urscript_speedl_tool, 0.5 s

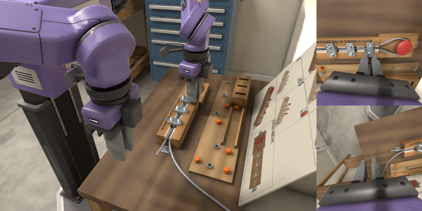R -85 329 307, 0 100 0, 43 0 90, 18. L 85 410 584, 0 100 1, 56 -1 83, 12. Base. Camera 472, -3 60 80, 100 5 0

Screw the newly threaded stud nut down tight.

speedl(in_tool([0.000, 0.000, 0.000, 0.00, 0.00, 0.00]), a=5) # right
rq_move(207) # right
speedl(in_tool([0.002, -0.012, -0.002, -0.01, 0.01, 1.28]), a=5) # left
rq_move(254) # left
set_base([0.000, 0.000, 0.000])
